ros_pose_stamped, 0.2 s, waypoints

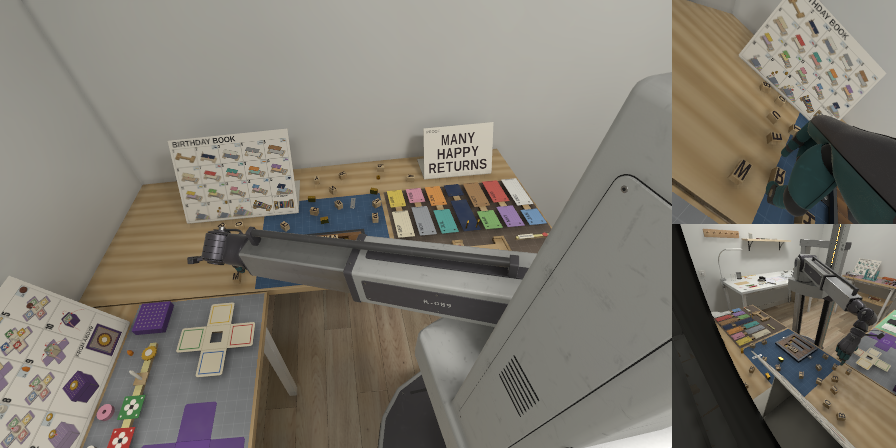R 512 607 73, 0 -1 -100, 100 -9 0, 21, tips 15 20 122, 15 75 123, 7 37 87, -9 31 79, -18 32 70. Base. Camera -142 369 848, 69 -6 -72, -17 -98 -8
pose: {position: {x: 0.5120, y: 0.6065, z: 0.0727}, orientation: {x: 0.737, y: 0.676, z: -0.005, w: 0.003}}
gripper: {position: 0.0207}
thumb: {thumb_x: 0.0150, thumb_y: 0.0202, thumb_z: 0.1217}
index: {index_x: 0.0150, index_y: 0.0752, index_z: 0.1228}
middle: {middle_x: 0.0066, middle_y: 0.0367, middle_z: 0.0872}
ring: {ring_x: -0.0086, ring_y: 0.0314, ring_z: 0.0785}
little: {little_x: -0.0179, little_y: 0.0324, little_z: 0.0700}
base: {forward: 0.0000, left: 0.0000, turn_left: 0.000}

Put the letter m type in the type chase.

pose: {position: {x: 0.5056, y: 0.6352, z: 0.0607}, orientation: {x: 0.736, y: 0.677, z: -0.003, w: 0.000}}
gripper: {position: 0.0209}
thumb: {thumb_x: 0.0150, thumb_y: 0.0200, thumb_z: 0.1217}
index: {index_x: 0.0149, index_y: 0.0752, index_z: 0.1228}
middle: {middle_x: 0.0066, middle_y: 0.0368, middle_z: 0.0872}
ring: {ring_x: -0.0086, ring_y: 0.0313, ring_z: 0.0780}
little: {little_x: -0.0176, little_y: 0.0328, little_z: 0.0700}
base: {forward: 0.0001, left: 0.0000, turn_left: 0.000}
